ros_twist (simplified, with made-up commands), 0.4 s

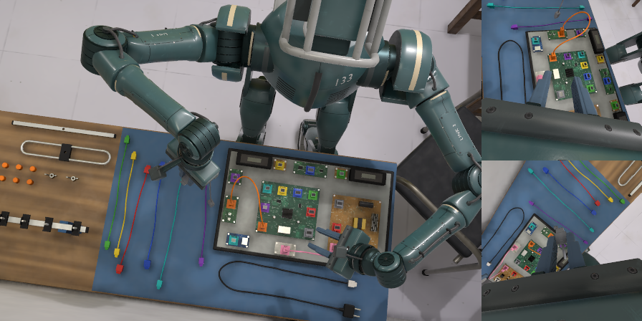R 396 -256 364, 19 -16 -97, -60 -80 2, 17. L 479 69 212, -25 -66 -71, -93 36 0, 34. Base. Camera 565 -121 1420, -21 -2 -98, -15 99 1

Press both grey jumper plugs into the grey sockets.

right_twist: {linear: {x: -0.059, y: 0.204, z: 0.048}, angular: {x: -0.28, y: -0.27, z: -0.43}}
right_gripper: {position: 0.000}
left_twist: {linear: {x: -0.075, y: -0.036, z: 0.028}, angular: {x: 0.00, y: -0.01, z: -0.50}}
left_gripper: {position: 0.034}
cmd_vel: {linear: {x: 0.000, y: 0.000}, angular: {z: 0.000}}
